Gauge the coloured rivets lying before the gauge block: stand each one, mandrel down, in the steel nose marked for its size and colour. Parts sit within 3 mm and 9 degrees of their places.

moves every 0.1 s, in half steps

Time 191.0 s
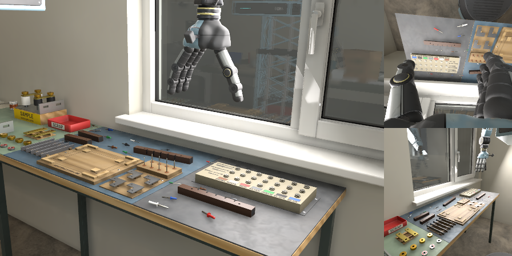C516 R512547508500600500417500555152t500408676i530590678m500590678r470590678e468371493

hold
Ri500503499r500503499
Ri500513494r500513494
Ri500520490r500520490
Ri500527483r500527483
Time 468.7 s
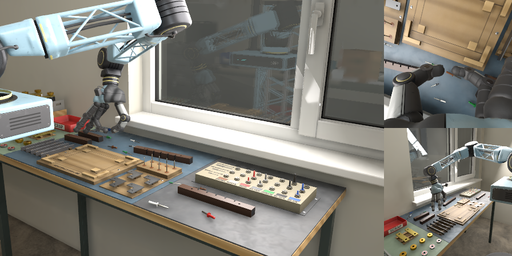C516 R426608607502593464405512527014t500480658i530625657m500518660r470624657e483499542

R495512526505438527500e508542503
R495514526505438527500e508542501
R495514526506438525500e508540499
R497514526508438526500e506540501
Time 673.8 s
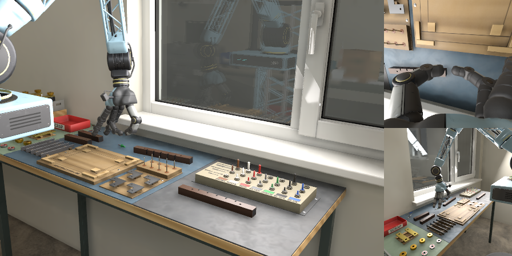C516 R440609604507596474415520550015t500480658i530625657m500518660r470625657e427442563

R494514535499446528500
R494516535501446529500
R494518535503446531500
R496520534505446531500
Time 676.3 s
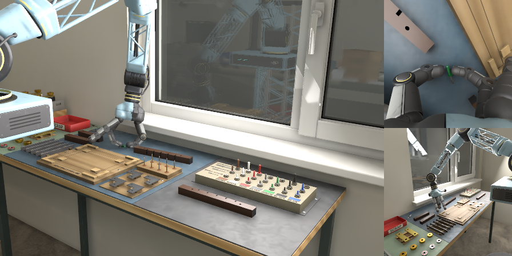C516 R438625617485596478406479475013t500481657i530625657m500518660r470625657e457469560

R498504500t500502501m500496500
R498502500t500504501m500495500
Rm500495500
Rt500504501m500495500
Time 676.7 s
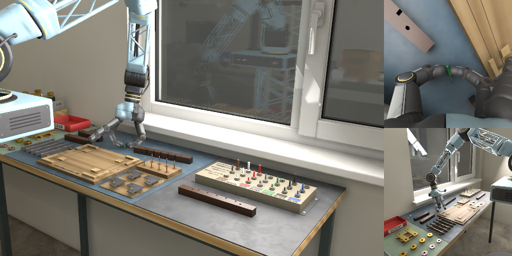C516 R438625617484596477406479474007t500484658i530625657m500514660r470625657e457469560

Rt500504500m500495500
R498504498t500504500m500495500
Rt500501500m500499500
Rt500500499i500499501m500498498r500499501
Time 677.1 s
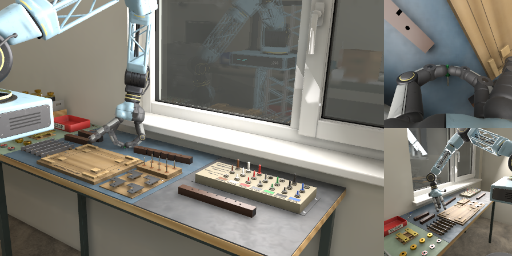C516 R438625617484596477406478474000t500486658i530625657m500510661r470625657e458469560

Rt500502498i500493506m500495496r500496503
Rt500503498m500493496r500492507
Ri500492506r500493506
R498502500t500504498i500492506r500492506
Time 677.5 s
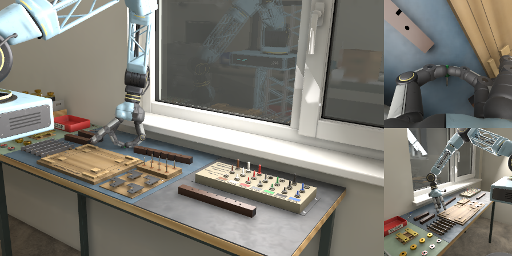C516 R438625617484596477406478474000t500486657i530618663m500509659r470619662e458469560

R498496500i500492506r500491506
R498488500i500492505r500492505
R498478500i500492505r500492505
R500472500t500502499i500492505m500497499r500492505
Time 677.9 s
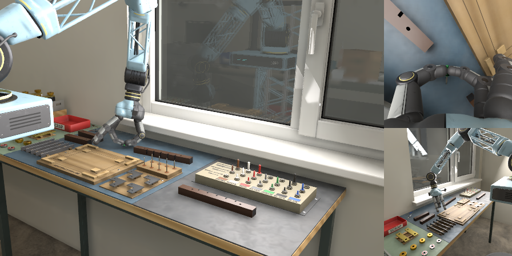C516 R437622617484596477406478474000t500487657i530607670m500509660r470607670e458468559

R500480500i500493504m500498499r500494503
Ri500498501r500498501
Ri500502499r500502499
Ri500504498r500504498
hold
